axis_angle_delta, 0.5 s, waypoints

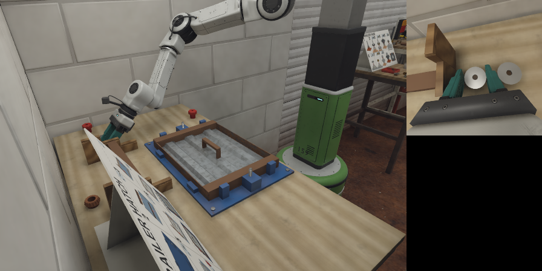R 951 -204 31, 70 0 -71, 0 -100 1, 49. Base. Camera 1095 696 493, -47 -74 -48, -83 55 -4

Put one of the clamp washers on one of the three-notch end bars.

position: -0.1 0.2 7.4; rotation: -0.86 -0.26 -0.44 0.1; gripper: 3.9
base: 0.0 0.0 0.0
